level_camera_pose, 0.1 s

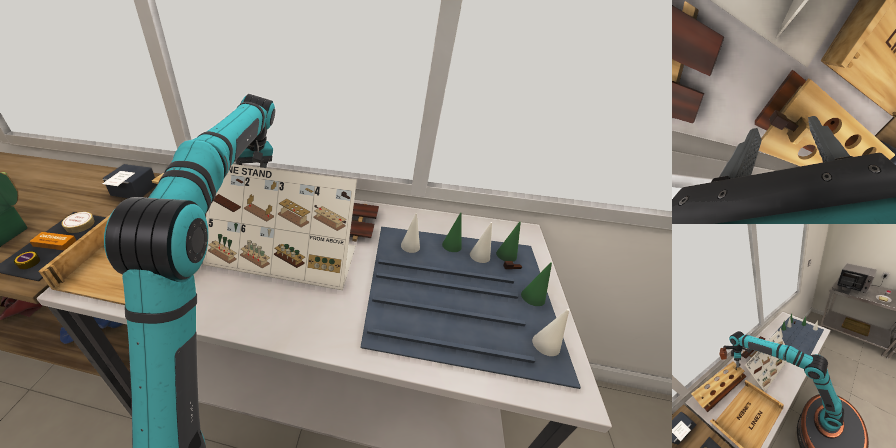R -271 567 972, -24 97 5, -84 -19 -51, 64. Camera 700, 0 61 79, 100 -1 0
R432642493476597505416481449064

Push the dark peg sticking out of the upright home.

R432642493481598502406482469064
